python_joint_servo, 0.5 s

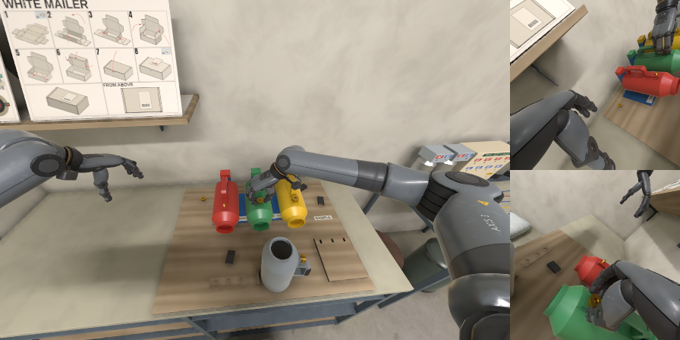R joints 64 55 -70 100 103 -52 -40, 556 -65 194, -1 -1 -100, 6 100 -1, 23, tips 15 28 122, 25 68 124, 6 67 124, -13 40 63. L joints 5 86 0 118 86 -60 5, 539 364 337, 0 1 -100, -91 42 0, 87, tips 17 5 123, 28 -98 125, 6 -99 125, -17 -99 121. Torso joints 782. Base. Head -5 41. Camera 134 -7 724, 75 -6 -66, -9 -100 0
right.servo_j([1.109, 0.967, -1.218, 1.738, 1.789, -0.900, -0.692])
right.gripper.move(0.023)
right.move_thumb(0.015, 0.028, 0.122)
right.move_index(0.025, 0.068, 0.124)
right.move_middle(0.006, 0.067, 0.124)
right.move_ring(-0.013, 0.040, 0.063)
left.servo_j([0.093, 1.505, 0.008, 2.059, 1.497, -1.042, 0.090])
left.gripper.move(0.087)
left.move_thumb(0.017, 0.005, 0.123)
left.move_index(0.028, -0.098, 0.125)
left.move_middle(0.006, -0.099, 0.125)
left.move_ring(-0.017, -0.099, 0.121)
torso.move(0.782)
base.move(0.000, 0.000, 0.000)
head.move(-0.086, 0.721)

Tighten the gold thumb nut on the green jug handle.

right.servo_j([1.208, 0.616, -1.135, 1.224, 1.985, -1.585, -1.672])
right.gripper.move(0.020)
right.move_thumb(0.017, 0.029, 0.123)
right.move_index(0.025, 0.064, 0.124)
right.move_middle(0.006, 0.065, 0.124)
right.move_ring(-0.013, 0.040, 0.066)
left.servo_j([0.087, 1.506, 0.013, 2.063, 1.496, -1.041, 0.093])
left.move_thumb(0.017, 0.006, 0.124)
left.move_index(0.028, -0.099, 0.125)
left.move_middle(0.006, -0.098, 0.125)
base.move(0.000, 0.000, 0.001)
head.move(-0.085, 0.721)
